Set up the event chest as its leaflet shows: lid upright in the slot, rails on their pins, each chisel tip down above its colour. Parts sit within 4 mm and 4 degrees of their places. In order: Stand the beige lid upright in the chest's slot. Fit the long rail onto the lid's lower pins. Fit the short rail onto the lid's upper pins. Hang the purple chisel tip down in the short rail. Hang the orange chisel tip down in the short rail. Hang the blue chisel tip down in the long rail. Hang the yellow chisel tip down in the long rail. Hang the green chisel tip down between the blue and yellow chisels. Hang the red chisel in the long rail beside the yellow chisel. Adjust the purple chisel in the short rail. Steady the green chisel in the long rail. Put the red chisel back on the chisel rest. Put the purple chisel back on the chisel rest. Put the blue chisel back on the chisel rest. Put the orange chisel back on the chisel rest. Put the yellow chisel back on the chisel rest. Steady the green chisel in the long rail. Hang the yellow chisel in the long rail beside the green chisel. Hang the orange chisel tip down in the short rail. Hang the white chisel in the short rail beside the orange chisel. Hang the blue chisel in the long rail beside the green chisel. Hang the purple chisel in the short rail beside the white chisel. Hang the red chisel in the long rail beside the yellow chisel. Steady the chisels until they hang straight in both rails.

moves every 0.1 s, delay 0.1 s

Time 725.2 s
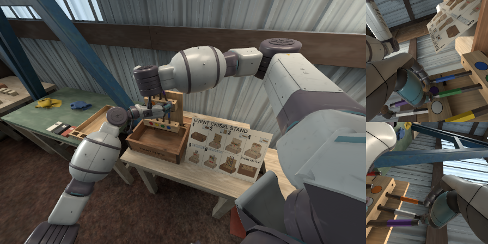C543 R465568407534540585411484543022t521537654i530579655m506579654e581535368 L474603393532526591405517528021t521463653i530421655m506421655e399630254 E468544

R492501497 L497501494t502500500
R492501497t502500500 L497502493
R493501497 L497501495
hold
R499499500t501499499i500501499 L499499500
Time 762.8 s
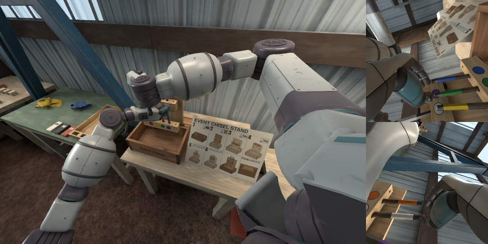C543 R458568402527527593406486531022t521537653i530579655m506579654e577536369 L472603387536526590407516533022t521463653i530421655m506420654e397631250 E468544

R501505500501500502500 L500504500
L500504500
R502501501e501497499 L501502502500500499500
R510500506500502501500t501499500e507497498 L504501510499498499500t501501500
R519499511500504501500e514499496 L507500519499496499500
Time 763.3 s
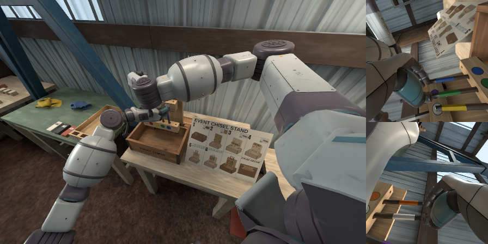C543 R458569403526526593406484531022t521537653i530580655m506579654e578537369 L472604388536526590407517533022t520463653i529421655m506420654e398632250 E468544

R519500511500504501500 L507500519t502501500
R513500508i501499499 L505500512500498500500
R505501504500501500500 L502501506i501500500
hold
Rt502499501i500499500 L499501500t503500501
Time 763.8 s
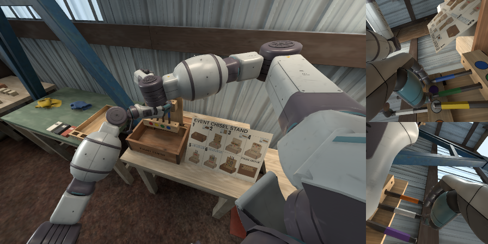C543 R465568406530526592408482535022t521537653i530579654m506579654e583537368 L474603394533526591406518529023t520464653i530421655m506420654e401631255 E468544

hold
R496501499 L499502496
R492502497t502500500 L498502493
R491502496 L497502493e493500494
R494501497i500500501 L497502496
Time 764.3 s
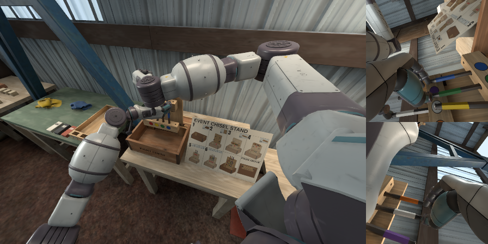C543 R463568405530526592408482535022t521536653i530579654m506579654e581537368 L473603392533526591406518529022t521463654i530420655m506420654e400631253 E468544

Rt503500500 L499501499
R499499501 L500500500t503501500
R500496501 L501497501
R499494500 L500494500
R499494500 L500494500i499500500
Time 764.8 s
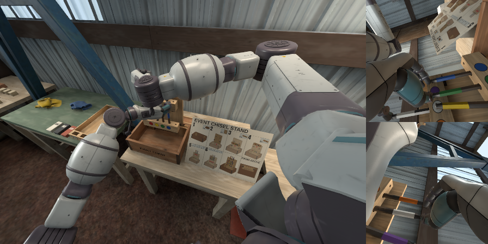C543 R462567404530526592408483535022t523537653i530579655m506579654e579537369 L473602391533526591406518529023t523464654i530420655m506420654e399631252 E468544

Rt499500500 Lt499500499
Rt498500500i500501499
Lt498499500
Rt499499500i500502500m500501500 L500500500i500502500m500501500
R503499499t499498500i500502500m500502500 L498497500t499496500i500505500m500504500
R507498498499500499500 L496495501500499500500t499495500m500504500
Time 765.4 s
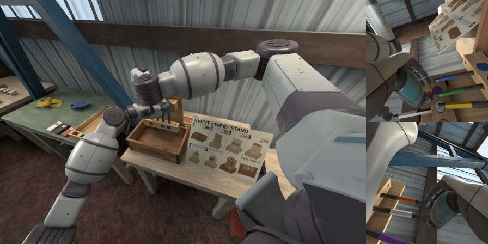C543 R462566404530526592408483535023t522537653i530580654m506579654e580536369 L473601391533526591406518529022t522463653i529421655m506421654e398630253 E468544

R514497498499499498500t500497500i500503500m500503500e516494495 L493495502500498499500t500497499i500502499m500501500
R520499498499498497500t500499500i500501500m500502500e523494493 L491498503499497499500t501491498i500506498m500502499
R526500497499498496500t500496500i500504500m500504500e530496491 L489501503499496499500t500501500i501500500m500499500
R529502496499497495500t500499500i500501500m500501500e533500488 L487501504500496499500t500497500i500502500m500502500
R530500496499497495500t500496500i500504500m500504500e537499486 L486501505500495498500t500493498i500505499m500503499
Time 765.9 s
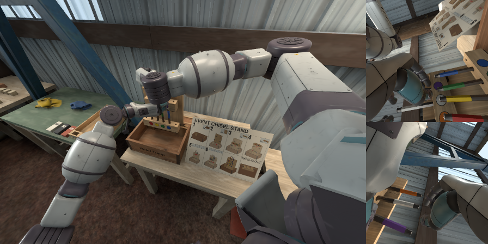C543 R470565403529526592407487534030t521533653i530583654m506583654e589534366 L469599392530527592405519525009t522456652i530428653m506424654e397630253 E468544

R531500496498497496500t500499500i500501500m500501500e538499483 L485500505500495498500t501489497i500507498m500504499
R530501496498497496500t500495500i500504500m500504500 L486502504499495498500t500503501i500497501m500499501
R529500496499498496500t500499500i500501500m500501500 L486500504500496499500t499511503i500492502m500496501
R525502497499498496500t500496500i500504500m500504500 L488502503499496499500i500492502
R521501498499498496500t500499500i500501500m500501500 L490503503500497499500
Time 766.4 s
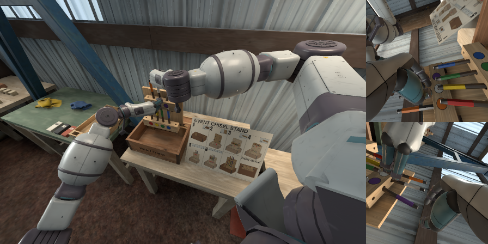C543 R486566401526526593404495528038t521529653i530587654m506587654e610535356 L461600395523526594404522517012t521458653i530426654m506424654e396630250 E468544

R514500499t500496500i500504500m500504500 L493501502500498499500t500502500
R508501499499499499500t501495500i500504500m500504500 L496503501
R503503499i500504500 L497504501500499500500
R501503500 L499507501
Rt500499500
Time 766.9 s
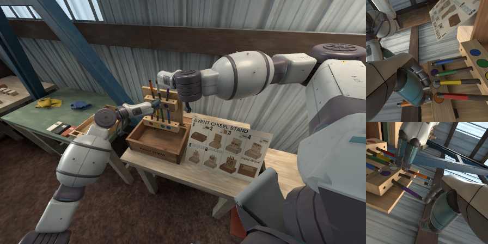C543 R491566400525526593403498526048t521524653i530592654m506592654e615536353 L458601396520526594404523514017t521461653i530423655m506423654e396631249 E468544

L500502500
hold
hold
R500501500 L500501500
hold
R501501500 L500501500
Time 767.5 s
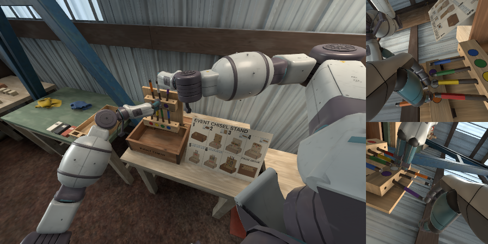C543 R491567400525526593403498526050t522523653i530593654m506593654e615536353 L458602396520526594404523514017t521461653i530423655m506423654e396631249 E468544

hold
hold
hold
hold
R500501500 L500502500
R500503500 L500503500
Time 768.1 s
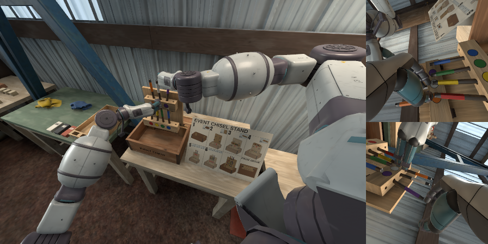C543 R492567400525526593403498526050t522523653i530593654m506593654e615536353 L458603396520526594404523514017t521461653i530423655m506423654e396631249 E468544

R500504500 L500504500
R498503500 L499503501t500501500i500499500m500499500
R488501495 L490502505501503502500t500502500i500498500m500498500
R479499490e474493515 L481500509501505504500t500503500i500498500
R481499492 L482499509501504504500t501503500i500498499
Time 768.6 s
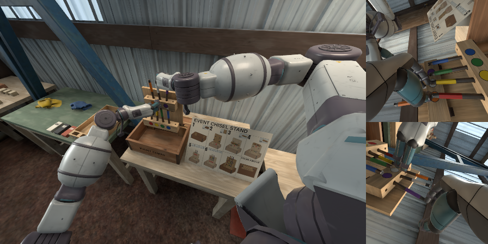C543 R488568399525526593403498526050t522523653i530593654m506593654e613537354 L456604397522525594404521517019t520462653i530422655m506422654e396631249 E468544

R490498498 L491499505t501502500
R499495500 L499495501t502502500
R503492499 L503492499
R502490499 L502490499t501500500i500501500
R500492500 L500492500t500499500
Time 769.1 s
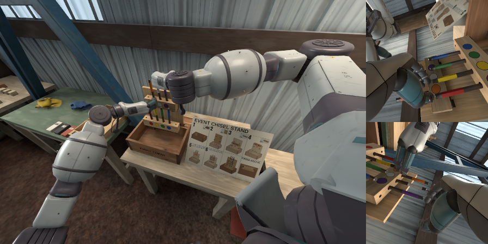C543 R486564397525526593403498526050t522523653i530593654m506593654e608534357 L453600398523526594404518519023t522465653i530420654m506421654e394628252 E468544

hold
R499498501
hold
R501499500
hold
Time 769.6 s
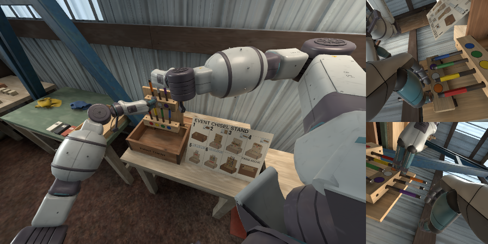C543 R486563397525526593403499526050t522523653i530593654m506593654e609533356 L453600398523526594404519519022t522464653i530421654m506421654e394627252 E468544

hold
L502500498m500499500
L505500496i500499500
L510500495500499500500
L514501494t499501500m500499500
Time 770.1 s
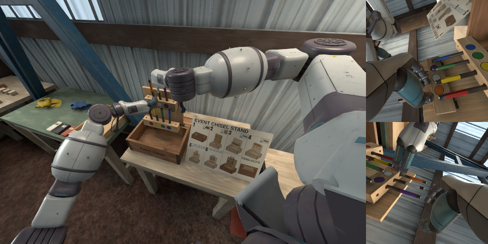C543 R486563397525526593403499526050t522523653i530593654m506593654e609533356 L455599397523526594404519519023t522464653i530420654m506420654e394628252 E468544

L519501494500499501500
L521501494500498501500i500499500m500499500
L523501494500498501500t500501500
L524503493500498501500m500499500
L523502493
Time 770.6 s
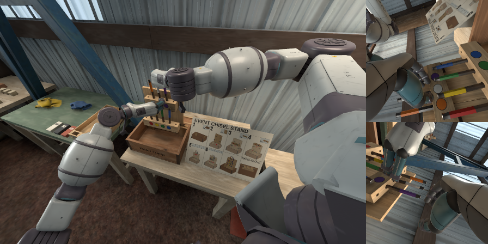C543 R486563397525526593403499526050t522523653i530593654m506593654e609533356 L464600394520526594403517516025t521465653i530419654m506419654e396630251 E468544

L522501493500499501500t500501500i500499500m500499500
L519501494500499501500
L516501496500499501500t500501500m500499500
L511502497
L507501499
